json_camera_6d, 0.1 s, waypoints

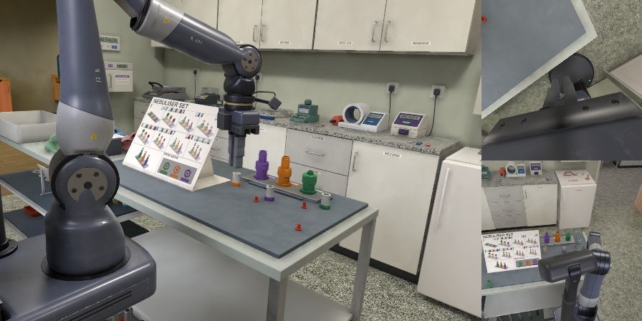R -12 3 849, -6 97 24, 49 24 -84, 11. Base. Camera 421, 6 -97 -25
{"arm": {"position": [-0.012, 0.003, 0.849], "rotation": [0.867, -0.073, 0.492, 0.494, 0.241, -0.835], "gripper": 0.011}, "base": [0.000, 0.000, 0.000]}

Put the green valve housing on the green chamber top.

{"arm": {"position": [-0.012, 0.003, 0.849], "rotation": [0.867, -0.068, 0.494, 0.495, 0.242, -0.835], "gripper": 0.011}, "base": [-0.001, 0.024, 0.000]}
